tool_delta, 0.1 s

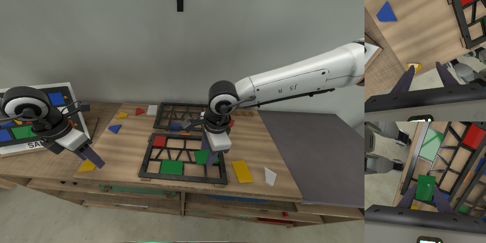R 92 419 230, 0 100 0, -16 0 99, 54. L -331 421 210, 1 100 0, 92 -1 -39, 70. Base. Head 0 46. Camera 501, 0 72 70, 100 0 0

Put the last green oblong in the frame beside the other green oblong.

R538481509500501522486 L487466510501500482500 B500500500
